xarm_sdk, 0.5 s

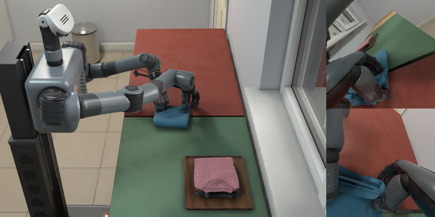R 570 268 23, -5 -12 -99, 38 92 -13, 52, tips 17 13 123, 27 81 125, 6 81 125, -15 79 121. L 427 266 25, 7 -22 -97, -30 93 -23, 48, tips 17 -16 123, 27 -80 125, 6 -81 124, -15 -78 121. Base. Camera 507 -1435 1224, -3 81 -58, 100 2 -1
right.set_servo_cartesian([570.2, 267.6, 22.9, -172.6, -0.1, 157.7])
right.set_gripper_position(459)
right.move_thumb(16.8, 12.9, 123.4)
right.move_index(26.7, 81.1, 124.9)
right.move_middle(5.6, 81.2, 124.8)
right.move_ring(-15.5, 79.1, 121.0)
left.set_servo_cartesian([427.2, 265.6, 24.7, -166.6, -0.2, -162.4])
left.set_gripper_position(429)
left.move_thumb(17.0, -15.5, 123.5)
left.move_index(26.6, -80.0, 124.8)
left.move_middle(5.6, -81.1, 124.4)
left.move_ring(-15.3, -77.7, 120.8)
base.move(0.0, 0.0, 0.0)

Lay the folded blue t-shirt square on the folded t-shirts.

right.set_servo_cartesian([572.0, 273.2, 20.5, -172.6, -0.1, 156.8])
right.set_gripper_position(343)
right.move_thumb(16.7, 20.4, 123.5)
right.move_index(25.4, 73.7, 124.9)
right.move_middle(5.6, 74.0, 124.8)
right.move_ring(-15.3, 73.7, 121.0)
left.set_servo_cartesian([425.9, 272.0, 23.0, -165.5, -0.1, -162.4])
left.set_gripper_position(247)
left.move_thumb(17.8, -31.4, 122.1)
left.move_index(25.9, -68.9, 124.0)
left.move_middle(5.6, -74.3, 124.6)
left.move_ring(-15.2, -71.3, 120.8)
base.move(0.1, 0.0, 0.0)
